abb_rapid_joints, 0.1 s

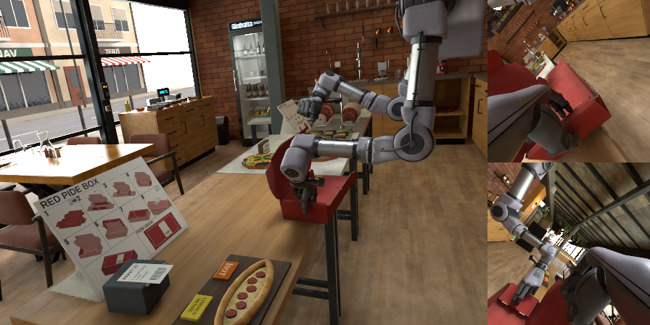R joints 13 -2 107 75 -98 -62, 443 -28 1090, 0 61 -79, -1 79 61, 0, tips 21 44 80, 20 46 124, 5 43 74, -11 40 66, -27 37 59. L joints -3 10 95 48 -84 -91, 379 219 848, 13 -3 -99, -4 100 -3, 40, tips 15 -30 124, 24 -86 126, 5 -84 125, -11 -41 62, -27 -38 56. Torso joints 616. Base. Camera -37 1245 1339, 51 -81 -27, -86 -50 -11
T_ROB_R: MoveAbsJ [12.8,-1.8,106.5,74.9,-98.3,-62.0], vmax, fine, tool0;
T_ROB_R: g_MoveTo 0.0;
T_ROB_R: Set_thumb [21.2,44.1,80.4];
T_ROB_R: Set_index [20.3,46.2,124.2];
T_ROB_R: Set_middle [5.0,43.4,74.2];
T_ROB_R: Set_ring [-11.3,39.8,66.3];
T_ROB_R: Set_little [-27.0,37.3,59.5];
T_ROB_L: MoveAbsJ [-3.0,9.6,95.2,48.2,-83.6,-90.8], vmax, fine, tool0;
T_ROB_L: g_MoveTo 40.3;
T_ROB_L: Set_thumb [15.3,-29.6,123.7];
T_ROB_L: Set_index [24.0,-85.6,125.9];
T_ROB_L: Set_middle [5.0,-84.2,124.8];
T_ROB_L: Set_ring [-11.5,-41.0,61.7];
T_ROB_L: Set_little [-27.3,-38.3,55.8];
Set_torso [615.8];
Set_base [0.0,0.0,0.0];

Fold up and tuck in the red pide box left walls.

T_ROB_R: MoveAbsJ [20.0,-1.7,96.3,75.0,-97.0,-64.8], vmax, fine, tool0;
T_ROB_R: Set_thumb [21.2,43.8,80.2];
T_ROB_R: Set_index [20.2,46.8,124.7];
T_ROB_R: Set_middle [5.0,43.8,74.3];
T_ROB_R: Set_ring [-11.1,39.9,66.5];
T_ROB_R: Set_little [-26.9,37.3,59.4];
T_ROB_L: MoveAbsJ [-3.0,9.5,95.1,48.1,-83.5,-90.9], vmax, fine, tool0;
T_ROB_L: g_MoveTo 39.8;
T_ROB_L: Set_thumb [15.3,-30.6,123.7];
T_ROB_L: Set_index [23.9,-84.9,126.2];
T_ROB_L: Set_ring [-11.5,-40.0,63.3];
T_ROB_L: Set_little [-27.4,-37.7,56.9];
Set_base [-0.1,0.1,0.0];
